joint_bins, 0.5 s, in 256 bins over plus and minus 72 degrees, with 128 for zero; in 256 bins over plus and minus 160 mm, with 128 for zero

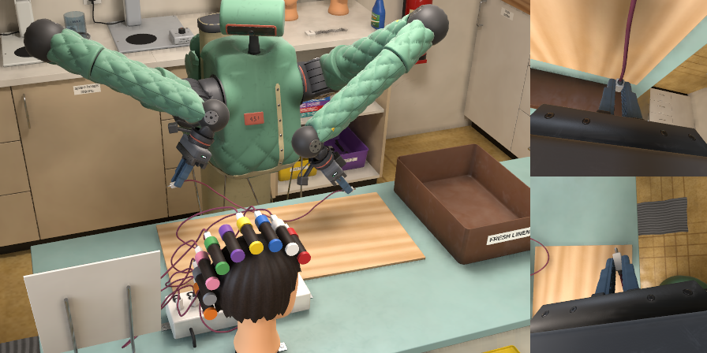R joints -12 126 23 139 -81 95 145, 491 -424 156, 4 -55 -83, -100 -5 -2, 12. L joints 129 15 -122 115 110 -95 -13, 622 39 93, 9 59 -80, -99 12 -2, 12. Torso joints 511. Base. Camera 2145 -911 1210, -78 35 -52, 41 91 0

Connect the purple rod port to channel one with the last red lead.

148 119 135 120 129 133 81 0 122 130 137 113 129 146 137 0 128 128 128 128
